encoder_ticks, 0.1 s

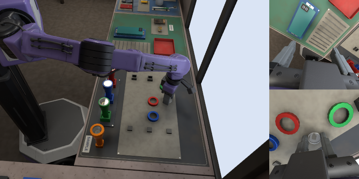R joints 102 45 47 65 94 75 43, 594 -405 12, 0 0 -100, 80 60 0, 35. L joints 137 -3 25 70 8 -83 50, 581 82 230, 0 0 -100, 0 -100 0, 94. Torso joints 683. Base. Camera 224 -873 722, 26 60 -75, 94 -35 4
3207,2556,2578,2784,3117,2896,2535,35,3604,2016,2338,2842,2134,1105,2621,94,683,0,0,2048

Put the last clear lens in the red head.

3208,2556,2578,2784,3117,2898,2535,33,3604,2016,2338,2842,2134,1105,2621,94,683,0,0,2048
